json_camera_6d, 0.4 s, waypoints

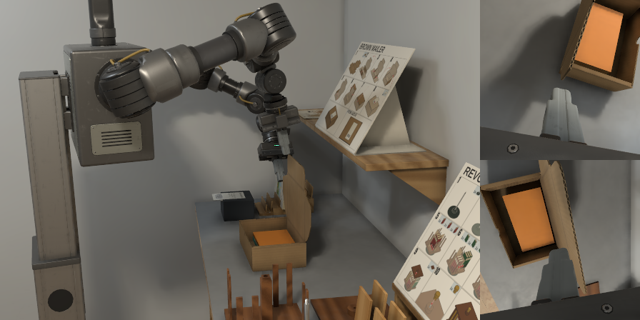R 134 -29 1776, 23 94 27, 96 -26 10, 0. L 134 58 2008, 16 92 -36, -97 7 -24, 0. Base. Camera 711, -3 -97 -23
{"right": {"position": [0.134, -0.029, 1.776], "rotation": [-0.160, -0.235, 0.959, 0.961, -0.261, 0.096], "gripper": 0.000}, "left": {"position": [0.134, 0.058, 2.008], "rotation": [0.200, -0.384, -0.902, -0.967, 0.069, -0.244], "gripper": 0.000}, "base": [0.000, 0.000, 0.000]}

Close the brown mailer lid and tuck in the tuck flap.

{"right": {"position": [0.147, -0.021, 1.780], "rotation": [-0.151, -0.236, 0.960, 0.962, -0.259, 0.088], "gripper": 0.000}, "left": {"position": [0.135, 0.058, 2.008], "rotation": [0.201, -0.383, -0.902, -0.967, 0.069, -0.245], "gripper": 0.000}, "base": [0.000, 0.000, 0.000]}
